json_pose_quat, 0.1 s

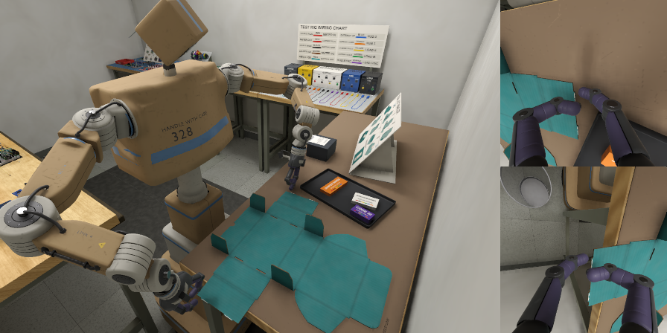R 361 -332 14, -2 34 -94, -4 94 34, 0, tips 0 0 147, 0 11 108. L 334 260 14, 2 -34 -94, -5 94 -34, 0, tips 0 0 146, 0 -12 108. Base. Camera 751 -546 719, -52 66 -55, 80 59 -5
{"right": {"position": [0.361, -0.332, 0.014], "rotation": [0.004, 0.022, -0.984, -0.174], "gripper": 0.000, "thumb": [0.000, 0.000, 0.147], "index": [0.000, 0.011, 0.108]}, "left": {"position": [0.334, 0.260, 0.014], "rotation": [0.004, -0.024, 0.985, -0.174], "gripper": 0.000, "thumb": [0.000, 0.000, 0.146], "index": [0.000, -0.012, 0.108]}, "base": [0.000, 0.000, 0.000]}

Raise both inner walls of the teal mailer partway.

{"right": {"position": [0.361, -0.332, 0.012], "rotation": [0.003, 0.021, -0.985, -0.173], "thumb": [0.000, -0.001, 0.146]}, "left": {"position": [0.334, 0.259, 0.012], "rotation": [0.005, -0.024, 0.985, -0.173]}}
